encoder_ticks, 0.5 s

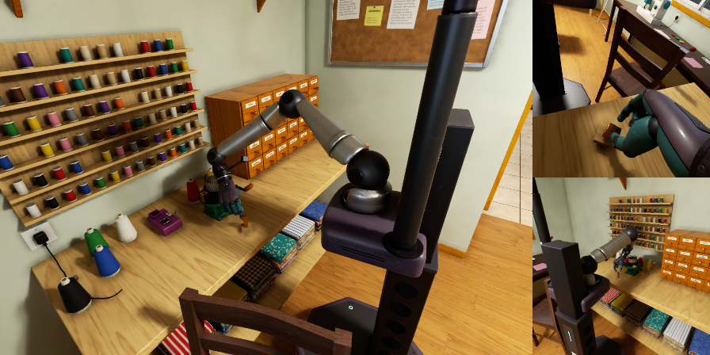R joints 26 67 45 75 -15 81 -106, 494 49 89, -21 -15 -97, -59 81 0, 11, tips 15 28 123, 16 65 124, 6 43 73, -10 40 65, -21 39 59. Torso joints 717. Base. Camera -27 720 708, 44 -75 -49, -88 -48 -7
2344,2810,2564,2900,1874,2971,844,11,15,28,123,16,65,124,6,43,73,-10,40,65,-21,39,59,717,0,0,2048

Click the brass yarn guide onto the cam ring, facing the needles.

2352,2831,2551,2918,1861,2938,831,17,14,24,124,15,69,125,6,44,74,-10,40,65,-21,39,59,717,0,0,2048
